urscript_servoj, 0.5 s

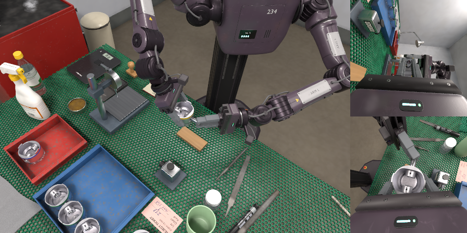R joints -3 133 -15 118 -15 43 -102, 444 -307 172, 20 50 -84, 93 -37 0, 73. L joints 62 15 -83 87 -4 14 -28, 485 -257 174, 8 -100 0, 0 0 100, 15. Torso joints 598. Camera 983 -379 852, -61 5 -79, 6 100 1
servoj([-0.0523, 2.3244, -0.2657, 2.0570, -0.2617, 0.7513, -1.7827]) # right
rq_move(86) # right
servoj([1.0773, 0.2668, -1.4548, 1.5177, -0.0707, 0.2475, -0.4881]) # left
rq_move(221) # left
set_torso([0.598])

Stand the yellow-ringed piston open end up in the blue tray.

servoj([-0.0509, 2.3247, -0.2658, 2.0576, -0.2612, 0.7535, -1.7829]) # right
rq_move(128) # right
servoj([1.0704, 0.2479, -1.4587, 1.5256, -0.0667, 0.2197, -0.4940]) # left
rq_move(186) # left
